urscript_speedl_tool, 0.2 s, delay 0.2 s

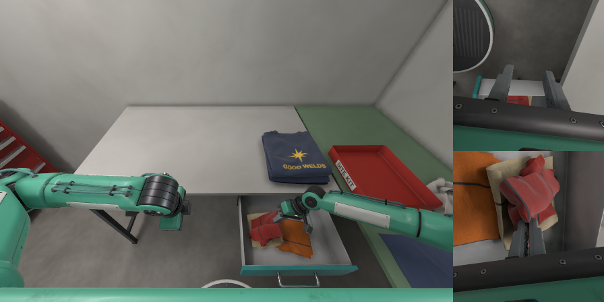R 223 736 302, -48 88 -3, -88 -48 -8, 4. L -145 532 232, 2 98 20, -1 -20 98, 44. Base. Head 0 45. Camera 1469, 0 71 71, 100 0 0

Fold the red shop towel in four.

speedl(in_tool([0.002, -0.057, 0.012, -0.26, -0.01, 0.00]), a=5) # right
rq_move(240) # right
speedl(in_tool([-0.002, 0.000, 0.000, 0.00, 0.00, 0.00]), a=5) # left
rq_move(153) # left
set_base([0.000, 0.000, 0.00])
set_head([0.00, 0.00])
